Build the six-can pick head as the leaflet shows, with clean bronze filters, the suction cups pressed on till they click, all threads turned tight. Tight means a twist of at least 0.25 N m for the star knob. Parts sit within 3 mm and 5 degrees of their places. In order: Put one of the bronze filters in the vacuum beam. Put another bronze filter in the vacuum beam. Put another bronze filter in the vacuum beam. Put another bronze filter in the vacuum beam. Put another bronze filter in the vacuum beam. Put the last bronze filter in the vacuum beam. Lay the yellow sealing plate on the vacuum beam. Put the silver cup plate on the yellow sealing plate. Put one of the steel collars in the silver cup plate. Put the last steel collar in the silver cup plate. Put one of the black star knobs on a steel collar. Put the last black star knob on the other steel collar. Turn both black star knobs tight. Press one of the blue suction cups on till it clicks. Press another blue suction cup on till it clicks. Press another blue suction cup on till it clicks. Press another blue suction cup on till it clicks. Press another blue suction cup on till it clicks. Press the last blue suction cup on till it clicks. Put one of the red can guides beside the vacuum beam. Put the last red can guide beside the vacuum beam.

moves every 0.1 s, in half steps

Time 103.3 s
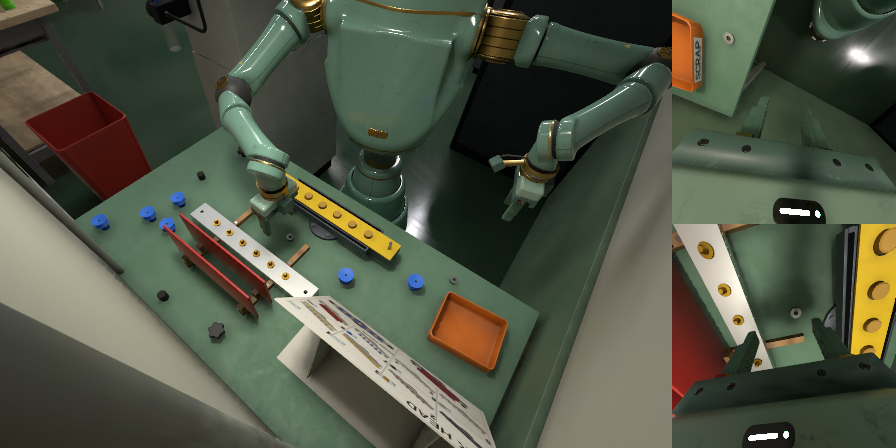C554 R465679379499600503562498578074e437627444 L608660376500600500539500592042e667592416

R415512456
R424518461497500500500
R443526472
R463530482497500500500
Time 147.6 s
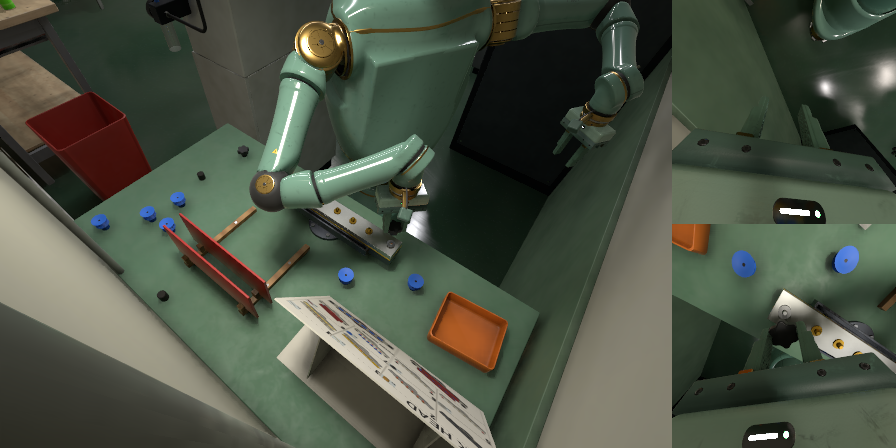C554 R539669370500600491401500490034e469631368 L661660423500600500470500595042e680592492

R497506494
R499508492
R499508494
R499506494
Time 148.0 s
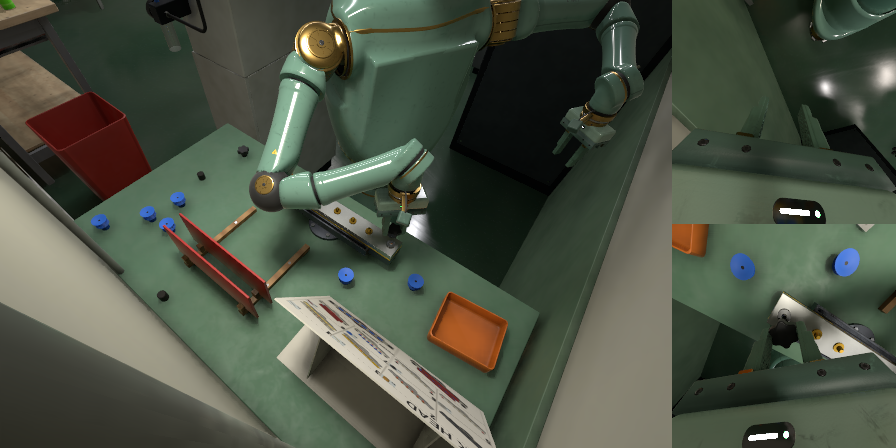C554 R539671369500600492401500490034e468633368 L661660423500600500470500595042e680592492

R499508494
R497508494
R497508494
R499508494
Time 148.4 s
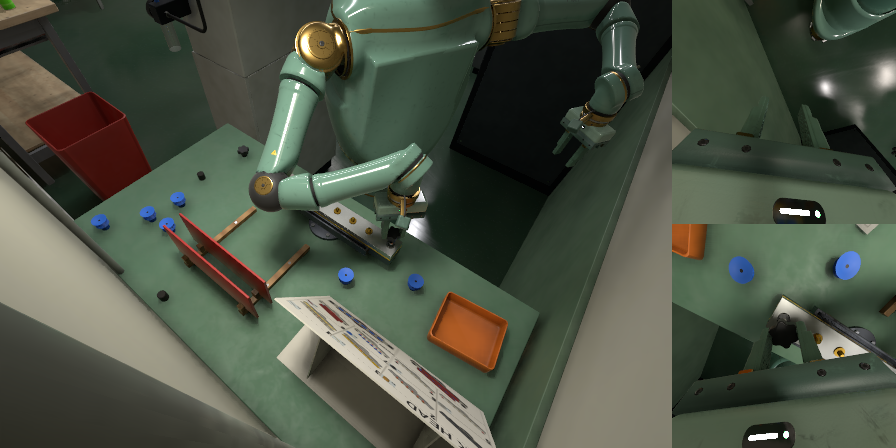C554 R539673367500600492400500490034e468634369 L661660423500600500470500595042e680592492

R499508494
R499508496
R497508496
R500510498
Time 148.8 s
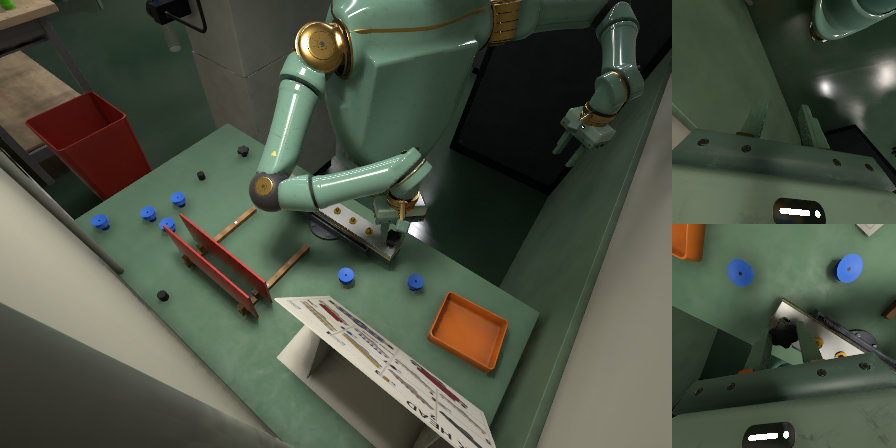C554 R539674366501600492401500490034e467635370 L661660423500600500470500595042e680592492

R500500500
hold
hold
R498498502
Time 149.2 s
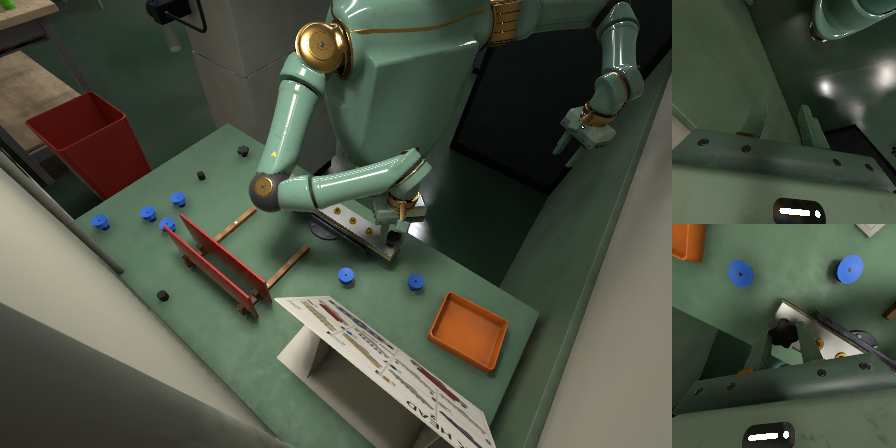C554 R539675366501600491401500490034e467635370 L661660423500600500470500595042e680592492

hold
hold
R498498502500542500500
R498500502500586500500
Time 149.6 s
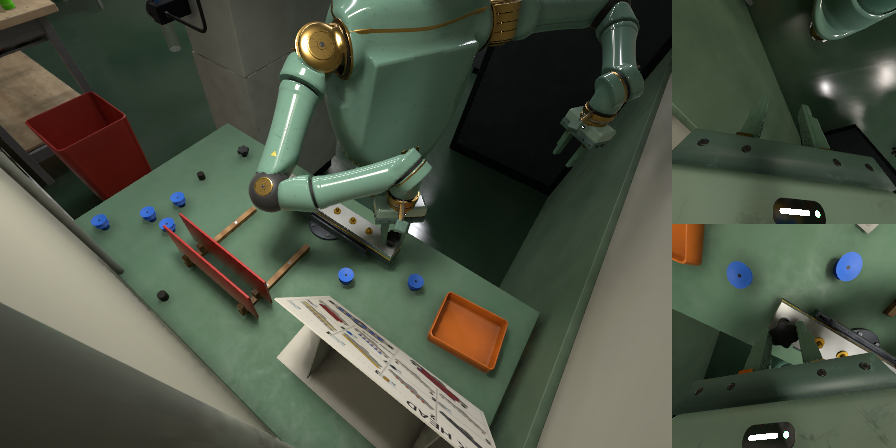C554 R539675366500600491400500501034e468634370 L661660423500600500470500595042e680592492

R498500502500606500500
R498500502500608500500e513474482
R498498502500608500500
R500498502500608500500
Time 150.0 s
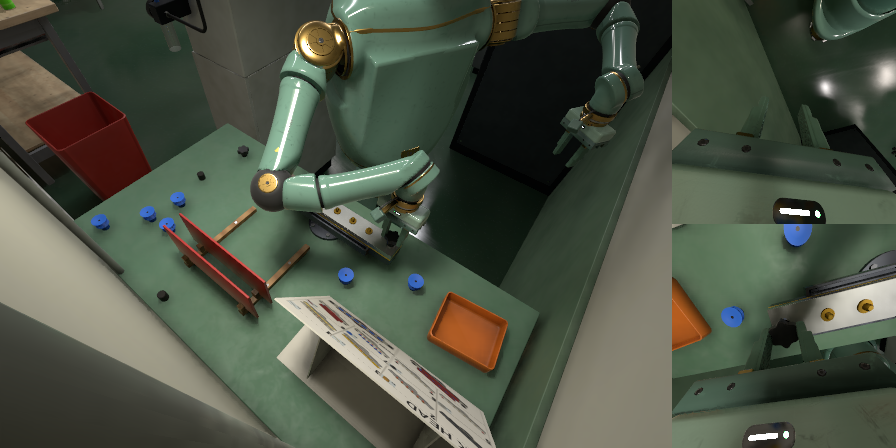C554 R538675366493600494429499571034e470628365 L661660423500600500470500595042e680592492

R500496502500608498500
R500494502498602498500e504478489
R500494502498566500500
hold
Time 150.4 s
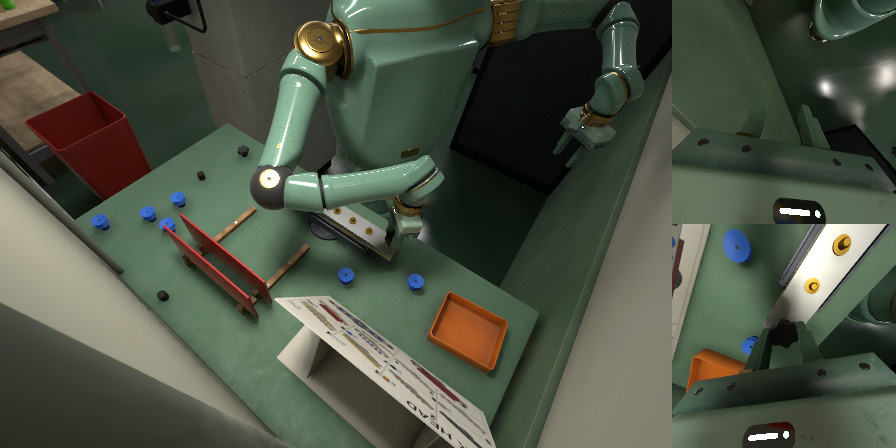C554 R538675366491600500488499599034e471624363 L661660423500600500470500595042e680592492

hold
hold
R500498502500500500500
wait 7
R500498500500500500522
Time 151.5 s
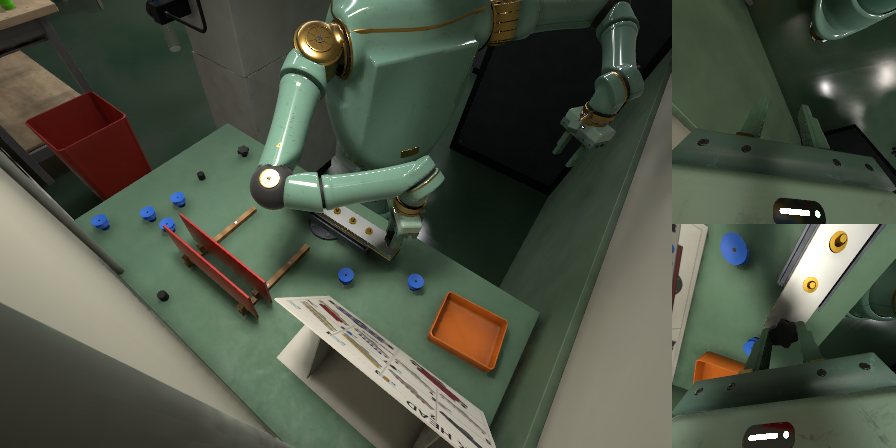C554 R538675366490600500490499599034e471624363 L661660423500600500470500595042e680592492

hold
hold
hold
hold
R500486502 L490500492
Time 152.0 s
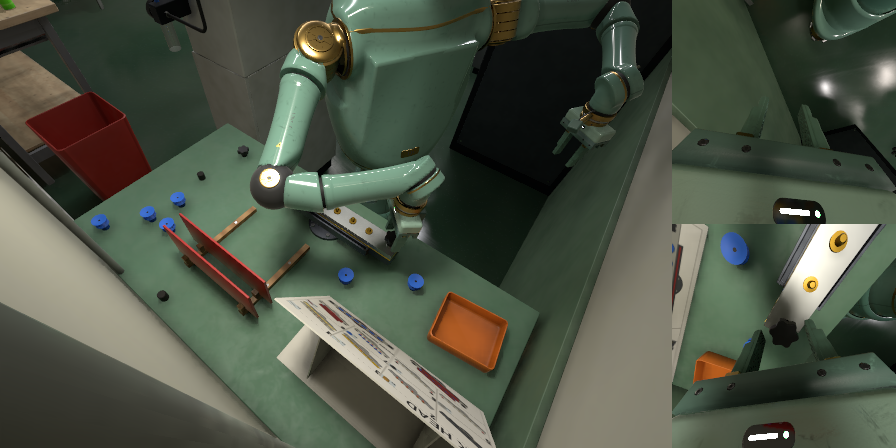C554 R538675366490600500490499599056e471623363 L661660423500600500470500595042e680592492

R500464502498500498500 L476500480
R490448502 L455498461
R475444498499500496500 L436498444
R455450496501500494500 L424498434
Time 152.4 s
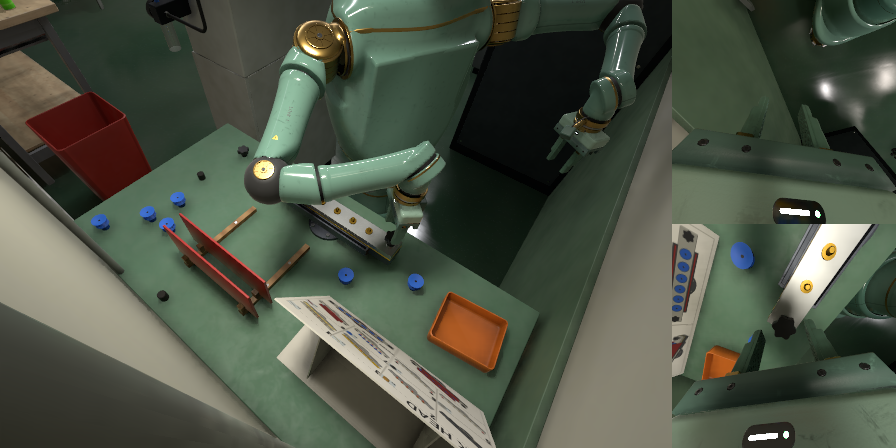C554 R536665366492600499490500599056e468617361 L653660415500600500470500595042e681589480

R432460495500500490500 L419498429
R430474496500500490500 L419498429
R442484496501500492500 L421498430e475486393
R467492498501500494500 L436500444
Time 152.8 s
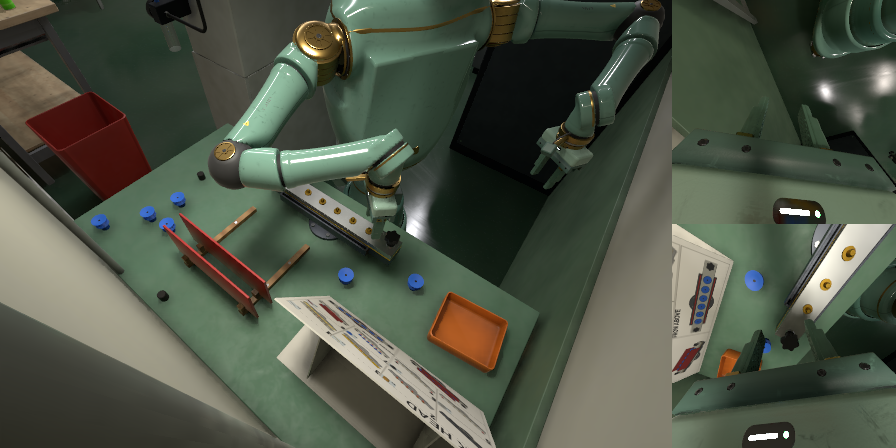C554 R524659365499600499489501599056e452612367 L636660401500600500470500595042e678586457

L454500457
L474498476
L490498492
hold
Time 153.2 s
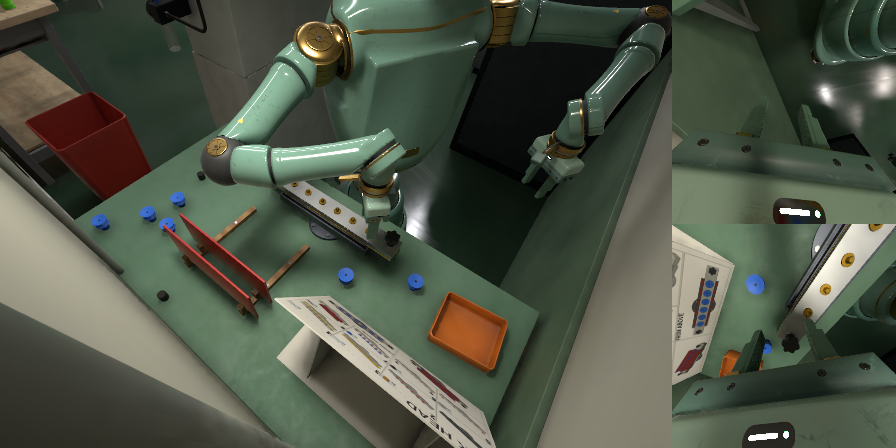C554 R522659365501600499490501599056e450612369 L630660395500600500470500595042e675585448

hold
hold
B500500497
B499501490
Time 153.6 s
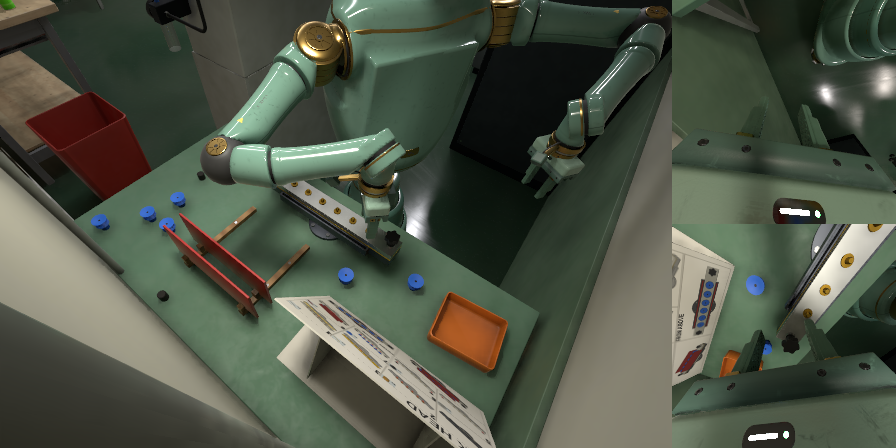C554 R521659365500600499490501600056e449612369 L630660394500600500470500595042e675585448

B497502479
B496503468
B495504458
B495505448
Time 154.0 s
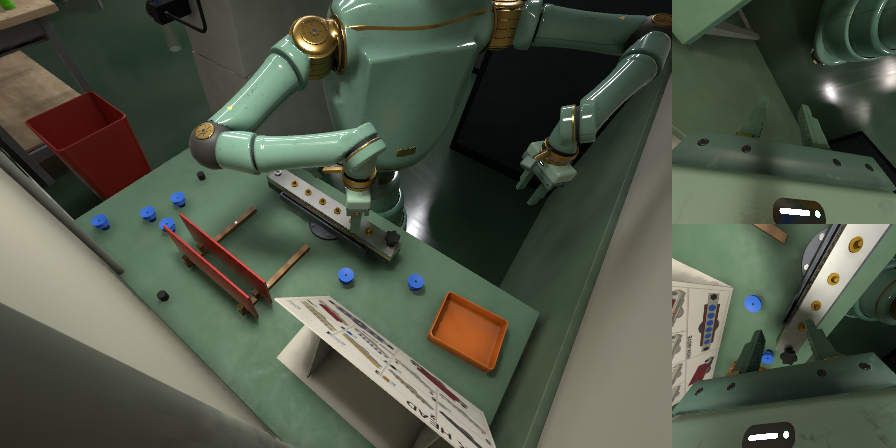C554 R512659370500600499500501600056e442612379 L622660388500600500480500598042e673585438

B494506440
B493507433
B492508427
B491508422
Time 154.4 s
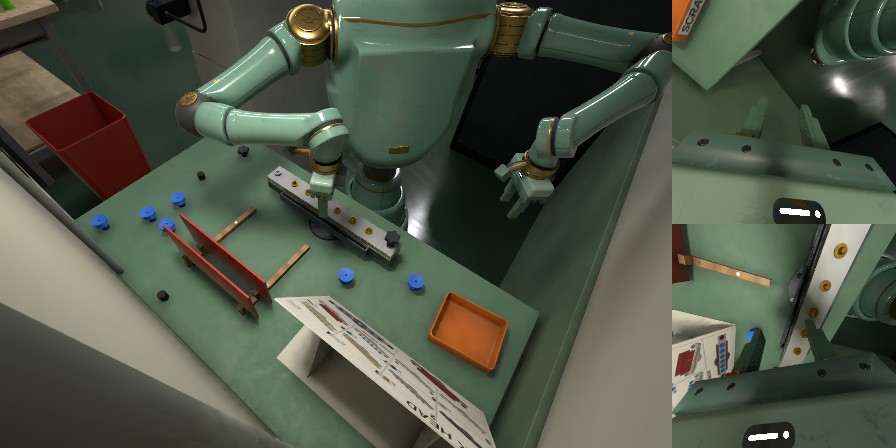C554 R495659382500600499520501598056e429612404 L607660377500600500500500600042e667585417

B491508420
B491509417
B491509417
B491509418
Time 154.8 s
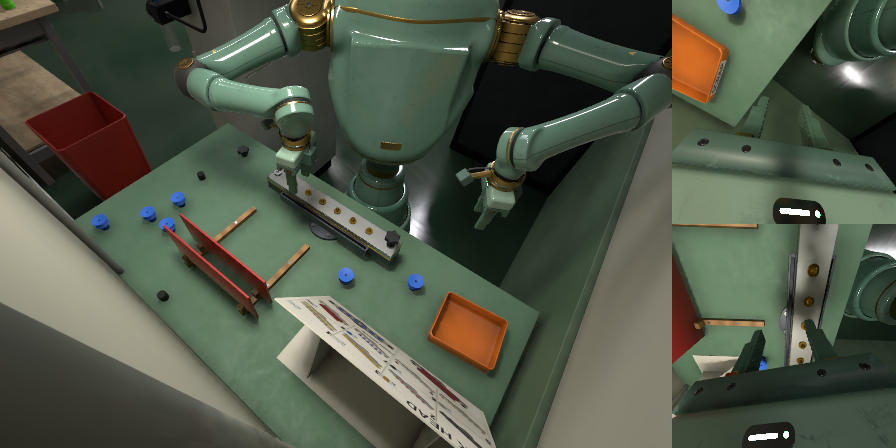C554 R480659398500600499540501592056e419612437 L589660370500600500521500598042e654585394

B491508420
B492508425
B493507432
L500500500 B494506439
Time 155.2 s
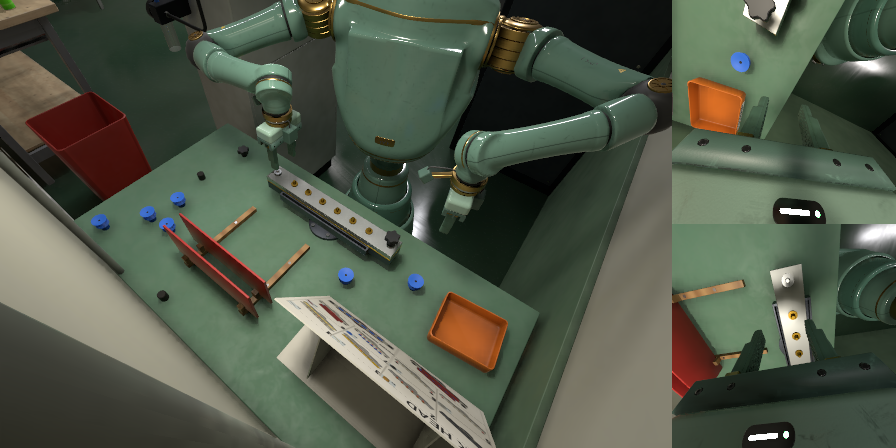C554 R468659419500600499561501579056e418612469 L566660367500600500544500590042e638585376

B494505447
B495504457
B496503467
B497502477
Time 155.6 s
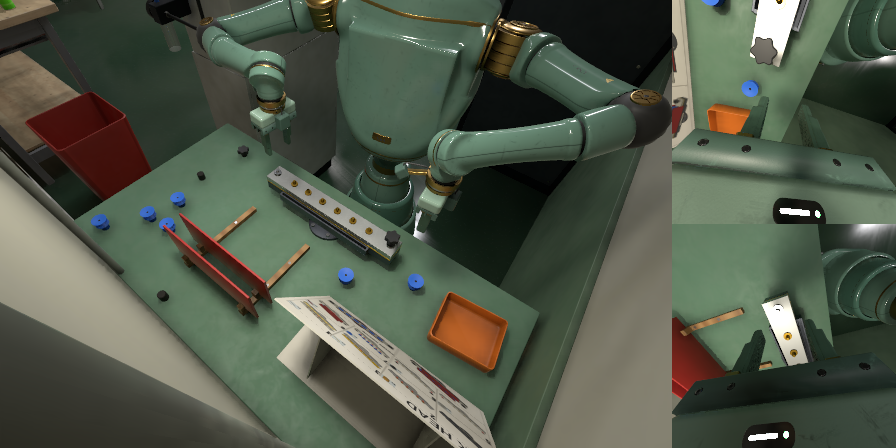C554 R464659431500600499570501571056e420612488 L555660367500600500554500584042e626585367

B499502487
hold
hold
hold
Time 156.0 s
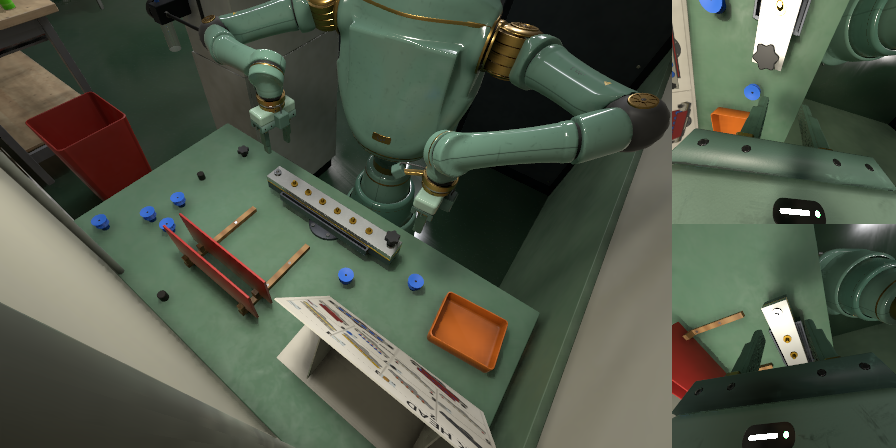C554 R463659432500600499571501570056e421612491 L554660367500600500555500583042e624585365

hold
R485506510500488500500
R466514520500474500500
R444526535500460500500
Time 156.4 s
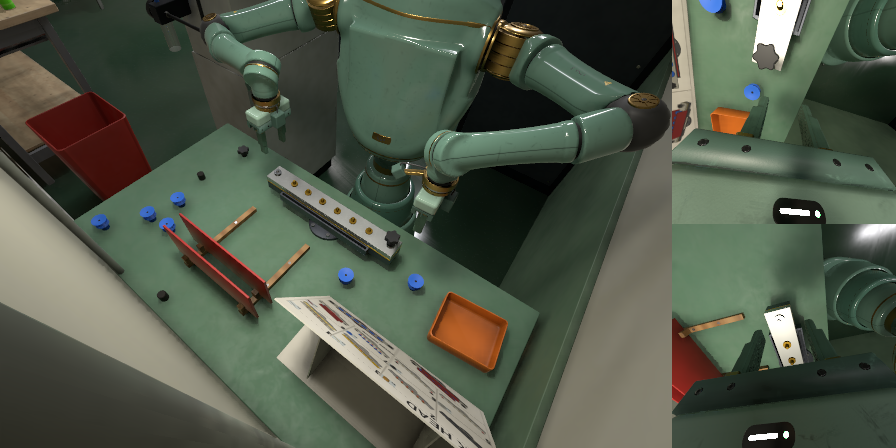C554 R459661435500600499562501579056e421613495 L554660367500600500555500583042e624585365

R433530547502450501500
R440528547502454501500
R453522540502462501500
R461520538499466502500
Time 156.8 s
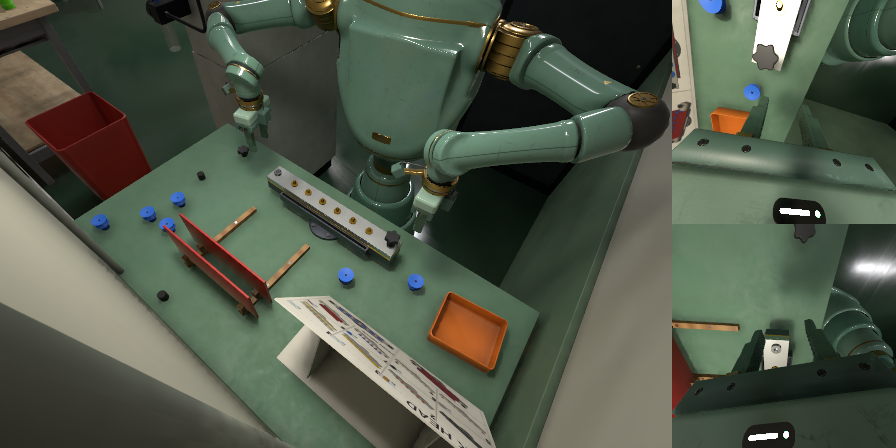C554 R447667444500600500534500594056e421611510 L554660367500600500555500583042e624585365

R461522542499464502500
R454528559500454500500
R444534572502442501500
R437538580502436501500
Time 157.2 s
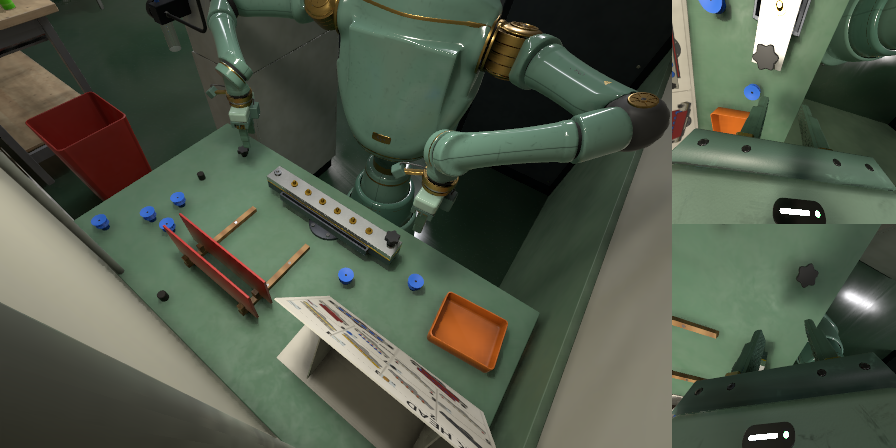C554 R436674456500600500499500600056e423604524 L554660367500600500555500583042e624585365

R437544580502436501500
R450552566500448500500
R463558550500460500500
R477552529500476500500
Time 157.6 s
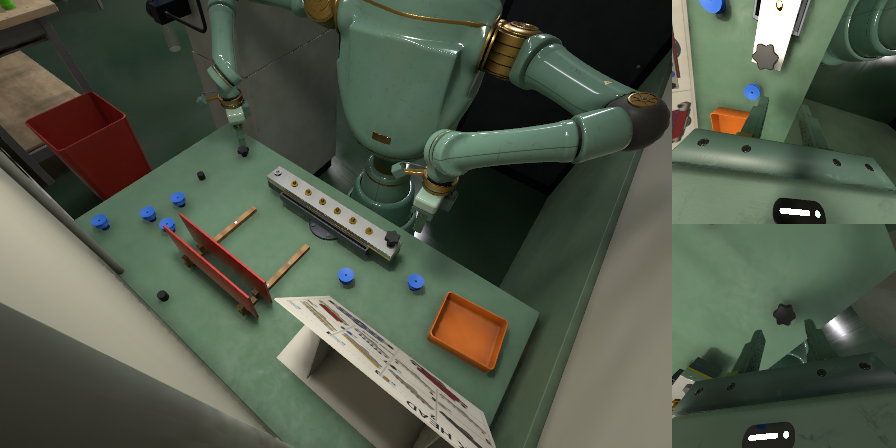C554 R427685469501600500465500594056e426595533 L554660367500600500555500583042e624585365

R491542511
R501524503
hold
hold
hold
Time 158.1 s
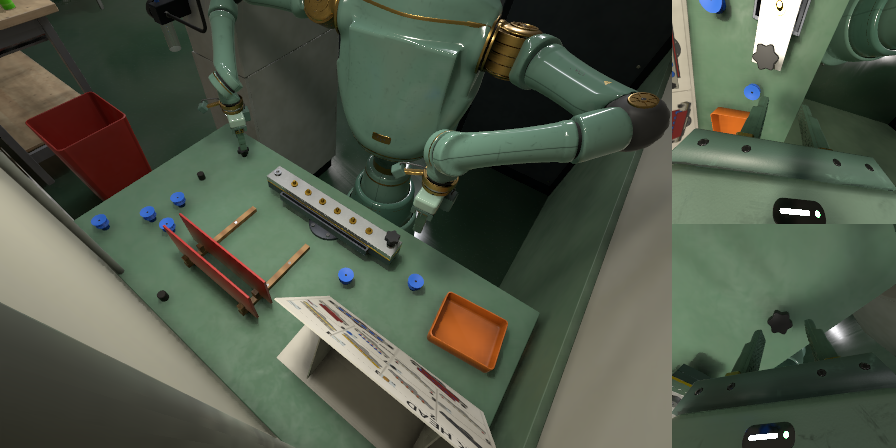C554 R426689470500600500464500593056e426597532 L554660367500600500555500583042e624585365

R499504497500494500500
R500512496500490500500
R501516494500486500500
R501518494501484503500
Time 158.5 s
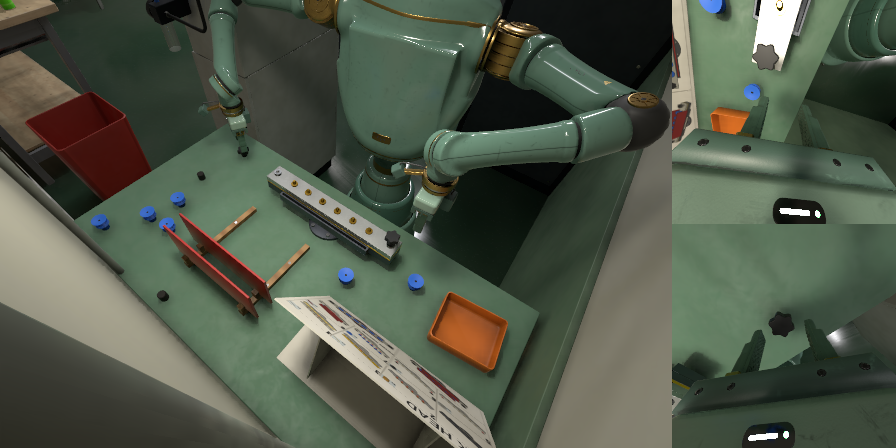C554 R426691469500600500458500591056e425599531 L554660367500600500555500583042e624585365

R500524496501488503500
R501528498500492500500
R503528499
R500522500
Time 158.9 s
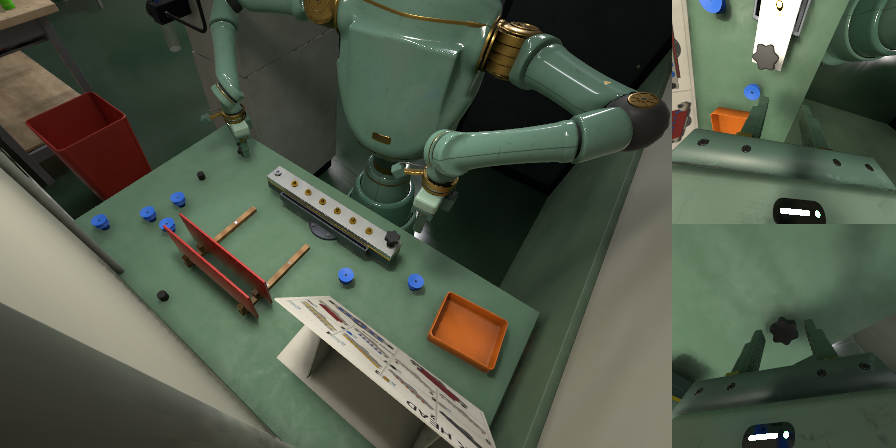C554 R427697468500600500452500588056e425603529 L554660367500600500555500583042e624585365

R500512500
hold
hold
hold
R500500500500500500460
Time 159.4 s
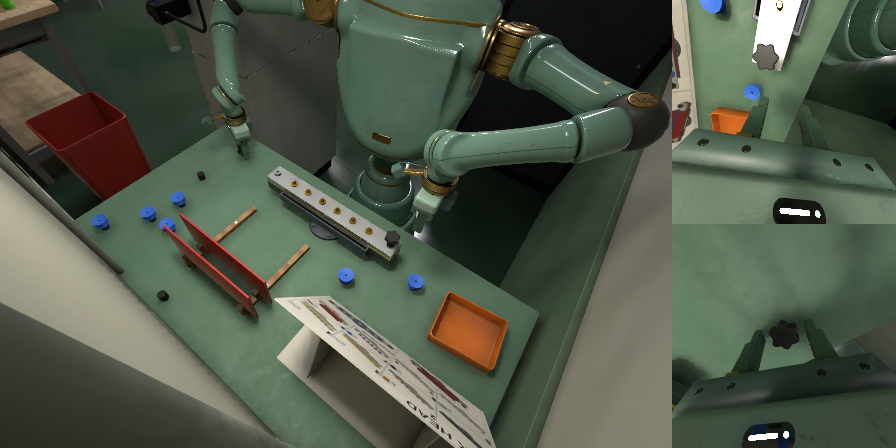C554 R427699468500600500452500588056e425604529 L554660367500600500555500583042e624585365

R500500500500500500460
R500500500500500500461
hold
R503492499500498500500
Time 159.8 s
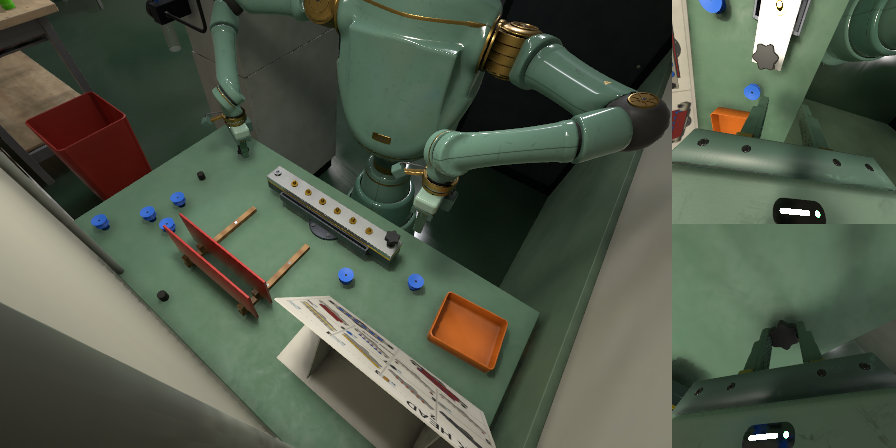C554 R427699468500600500452500588034e425604529 L554660367500600500555500583042e624585365

R508478493500494500500
R521464479500486500500
R538454460500472500500
R554450443500460500500
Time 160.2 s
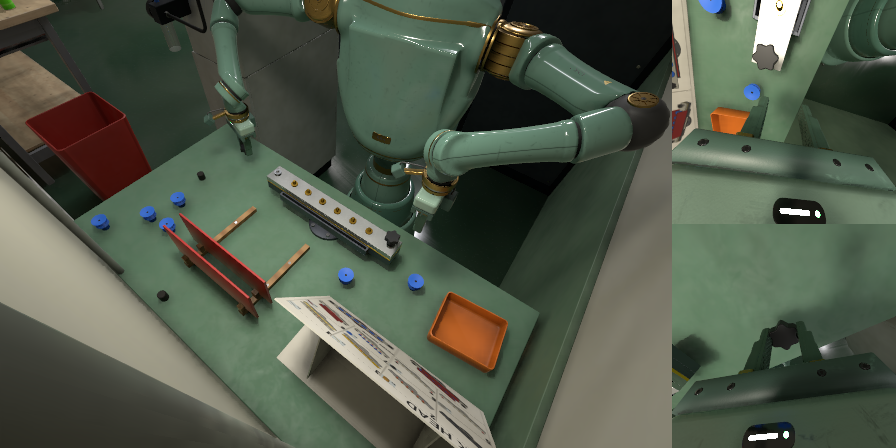C554 R431692463500600500443500582034e425604528 L554660367500600500555500583042e624585365

R564448435500454500500
R568448430502450501500
R569446429502450501500
R570448427501450498500
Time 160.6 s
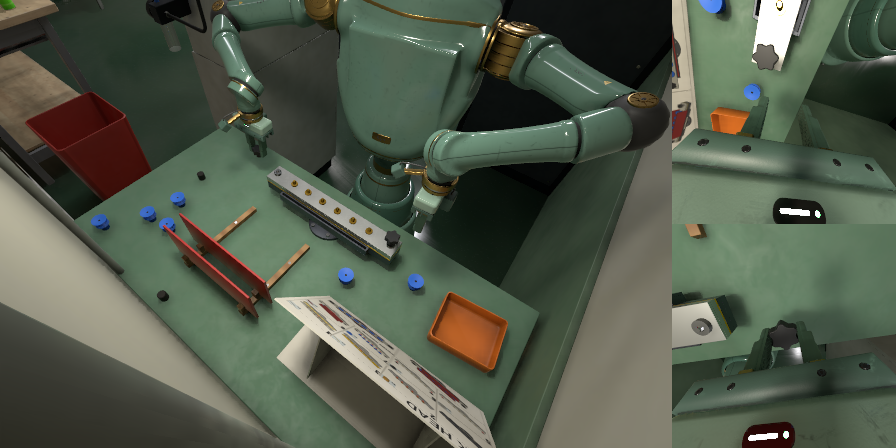C554 R446679447499600500415499553034e423613517 L554660367500600500555500583042e624585365

R570448427501448498500
R566452431500450500500
R559460439500456500500
R546476455500468500500
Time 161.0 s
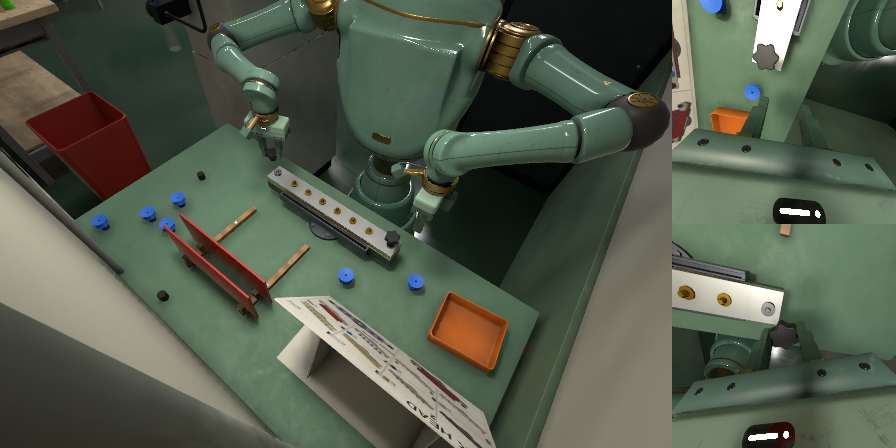C554 R459670434500600500402500522034e423620498 L554660367500600500555500583042e624585365

R529494473500480500500
R514504487500490500500
R505504496
hold
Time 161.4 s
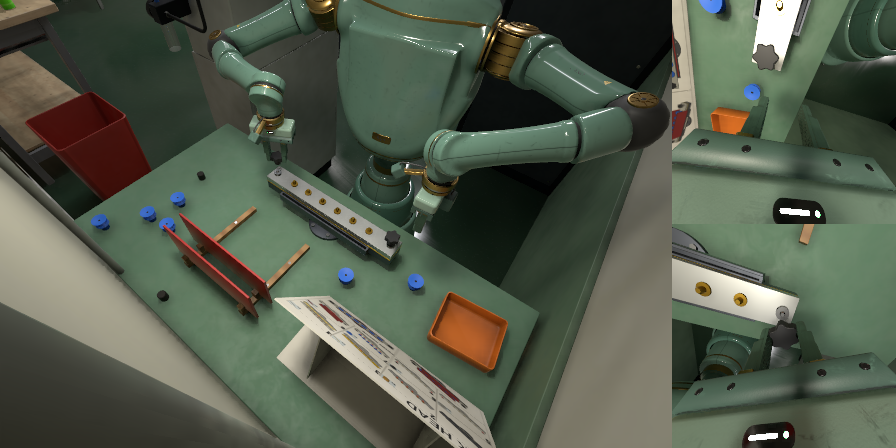C554 R462671431499600500401499515034e424622492 L554660367500600500555500583042e624585365

hold
hold
R500502500
R499504497
R498506495
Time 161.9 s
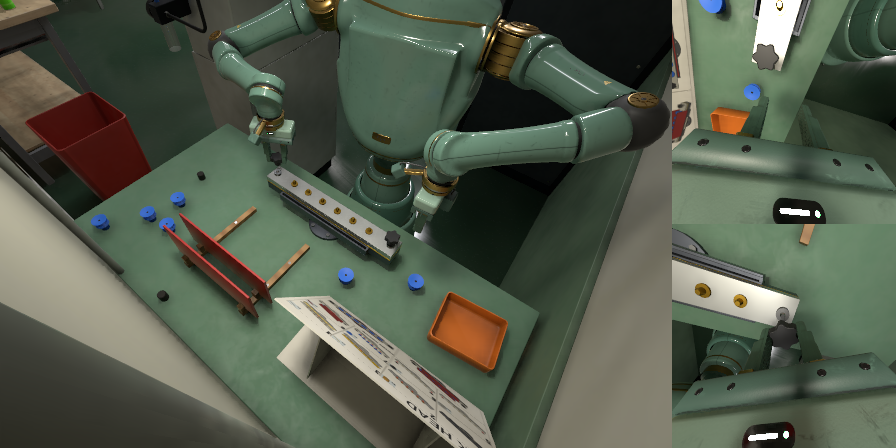C554 R462671430499600500401499515034e424622492 L554660367500600500555500583042e624585365

R499508493
R499508493
R500508496
R500508496
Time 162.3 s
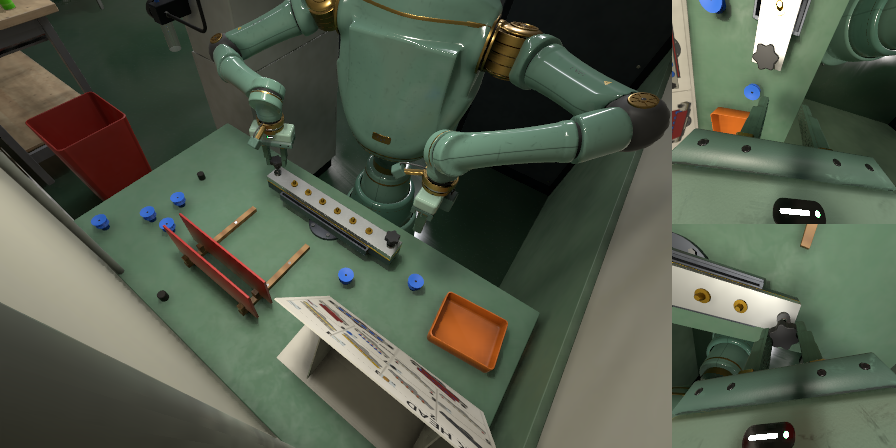C554 R462673429500600500401499515034e424623491 L554660367500600500555500583042e624585365

R498508495
R498508495
R500508496
R501508498
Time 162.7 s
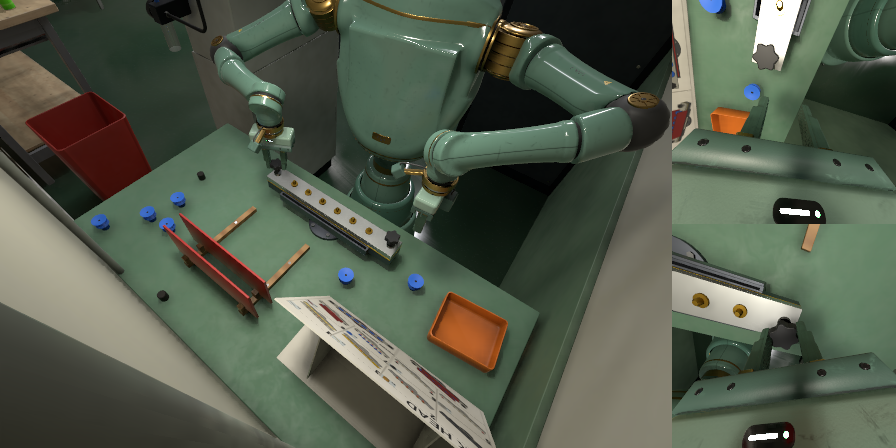C554 R461675428500600500401500515034e425625490 L554660367500600500555500583042e624585365

R500508500
R502506501
R502498501
hold
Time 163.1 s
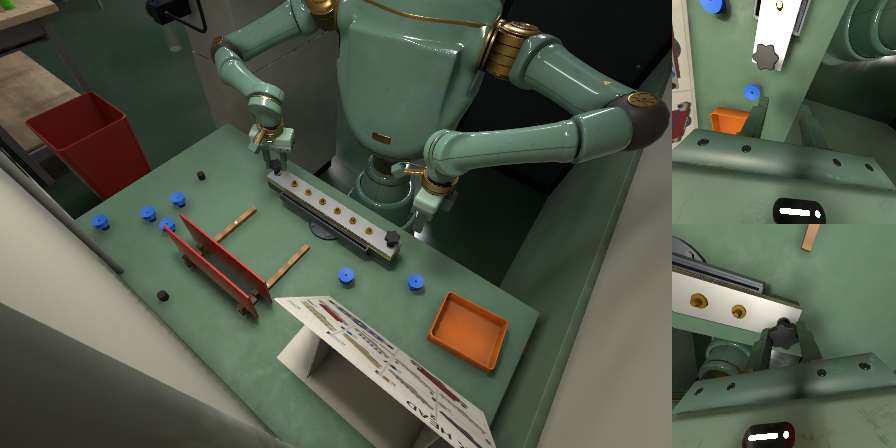C554 R461676428500600500401500515034e425625491 L554660367500600500555500583042e624585365

hold
hold
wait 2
R503500499510500499500
R501500498518508496500
